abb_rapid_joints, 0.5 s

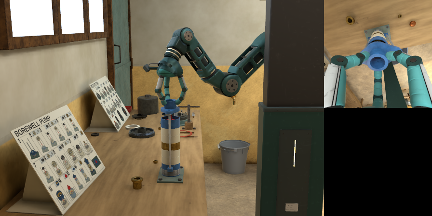R joints -112 42 102 15 -105 166, -136 456 296, 0 0 -100, 71 -70 0, 39, tips 0 -29 152, 24 14 152, -24 14 152. Torso joints 716. Base. Camera -1599 401 565, 98 6 -20, 5 -100 -2
MoveAbsJ [-112.2,41.6,101.7,15.2,-104.9,165.8], vmax, fine, tool0;
g_MoveTo 39.4;
Set_thumb [0.0,-28.7,151.9];
Set_index [23.7,13.7,151.7];
Set_middle [-24.1,13.9,151.8];
Set_torso [715.7];
Set_base [0.0,0.0,0.0];

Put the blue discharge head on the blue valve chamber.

MoveAbsJ [-112.1,40.9,102.0,15.2,-104.5,165.6], vmax, fine, tool0;
g_MoveTo 24.5;
Set_thumb [0.0,-6.0,141.9];
Set_index [-1.3,-5.3,136.7];
Set_middle [0.9,-6.1,135.8];
Set_base [-0.1,0.0,0.0];
